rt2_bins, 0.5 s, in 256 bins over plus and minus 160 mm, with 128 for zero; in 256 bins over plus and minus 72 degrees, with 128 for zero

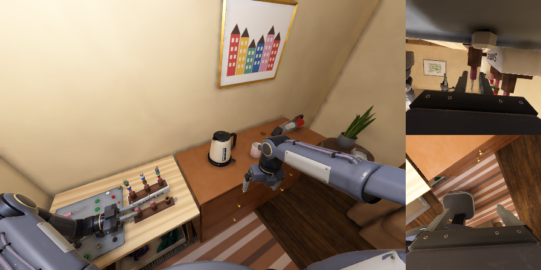R 364 -253 1063, 0 -1 -100, 0 -100 1, 110. L 389 315 873, 40 -90 -18, 91 41 -1, 26. Base. Camera 59 -4 1567, 80 -4 -60, -5 -100 0

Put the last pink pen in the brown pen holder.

0 128 128 128 128 128 128 0 116 183 141 143 135 130 194 128 128 128
